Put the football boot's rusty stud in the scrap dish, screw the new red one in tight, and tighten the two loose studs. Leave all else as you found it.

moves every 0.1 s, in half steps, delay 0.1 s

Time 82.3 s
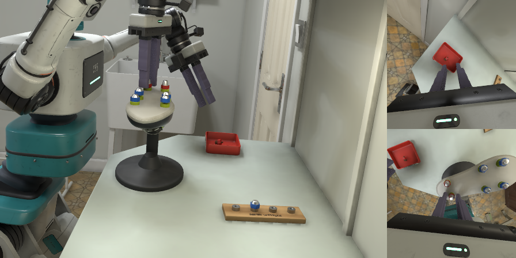C516 R477561546500600500466500406028e455498474 L517580595549586487562455436030e468533677

R500500500500396500500
R500500500500396500500
R500502500500396500500e531530501
R500502500500396500500
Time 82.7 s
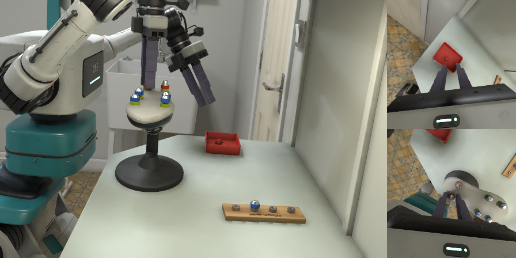C516 R477561546500600500544500410028e463506473 L517580595549586487562455436030e468533677

R500500500500396500500
R500500500499396502500
R500500500499396502500e516518506
R500500500500396500500e502502501
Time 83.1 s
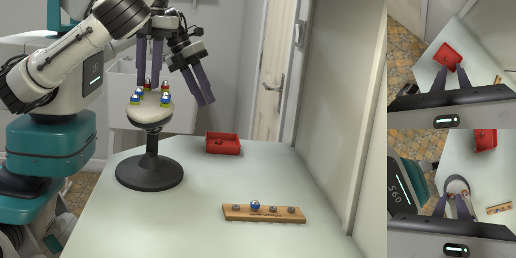C516 R477561546500600500595500470028e470513474 L517580595549586487562455436030e468533677

R500500500500396500500e500500500
R500500500500396500500e502500501
R500500500500396500500e502502501
R500500500500396500500e500500500
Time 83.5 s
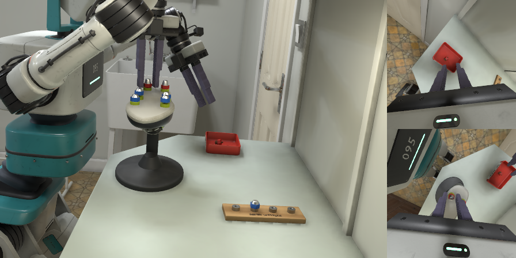C516 R477561546500600500588500548028e471513474 L517580595549586487562455436030e468533676

R500500500500396500500e500500500
R500500500500396500500e502500501
R500502500500396500500e502500501
R500500500500396500500e500500500
